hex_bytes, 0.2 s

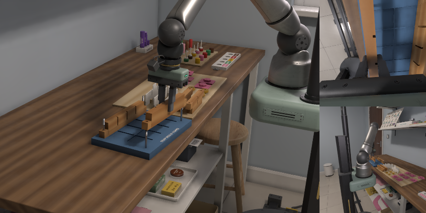R 38 529 1391, -3 100 -1, -88 -2 47, 19. Base. Camera 639, 1 36 93, 100 -4 0

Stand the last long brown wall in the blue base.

7F77FC866800800800FF1800800800
